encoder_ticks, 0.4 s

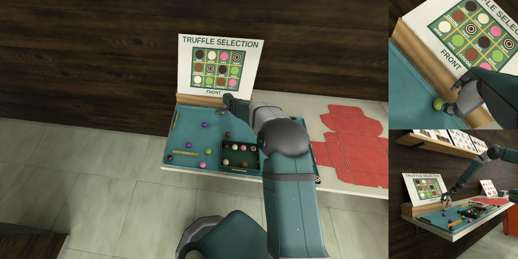R joints -56 60 75 -4 0, 467 624 75, 12 17 -98, 55 81 21, 21, tips 15 21 124, 15 72 125, 6 43 74. Torso joints 710. Base. Head 55 58. Camera -20 230 797, 30 43 -85, 82 -57 0
1414,2733,2900,1999,2047,21,15,21,124,15,72,125,6,43,74,710,0,0,2048,2673,2709

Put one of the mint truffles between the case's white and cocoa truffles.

1413,2756,2873,1994,2048,22,15,21,124,15,72,125,6,43,75,710,0,0,2048,2672,2709
